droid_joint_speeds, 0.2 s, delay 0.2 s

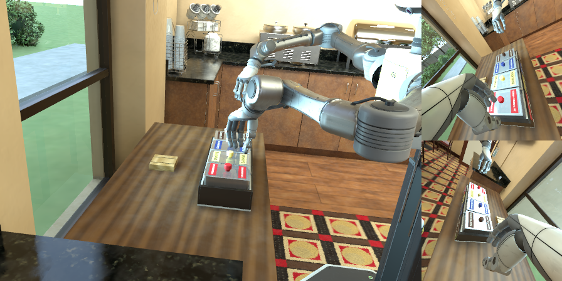R joints 69 92 -74 108 121 -47 -40, 582 -404 239, 0 0 -100, 50 86 0, 31, tips 15 27 134, 25 74 136, 7 75 135, -11 75 131. L joints 61 71 -60 125 82 -52 8, 581 182 238, -1 0 -100, -50 86 0, 31, tips 15 -27 134, 25 -75 135, 6 -74 136, -12 -75 131. Torso joints 722. Base. Camera 590 1233 660, 8 -93 -37, -99 -11 7

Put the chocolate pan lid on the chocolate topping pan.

done
